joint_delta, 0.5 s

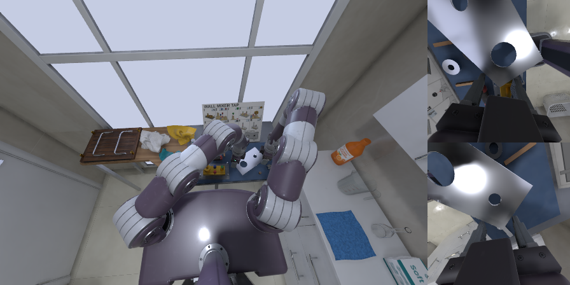R joints 26 60 2 113 -26 4 -68, 380 -356 117, 1 -4 -100, 93 -37 2, 59. L joints -49 68 7 74 -1 33 -61, 376 -168 113, -1 3 -100, -93 36 2, 58. Torso joints 930. Base. Camera 13 -10 922, 53 -4 -84, -9 -100 0

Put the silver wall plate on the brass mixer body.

R415293765465526478629497 L549398533608512450364498 B500500500
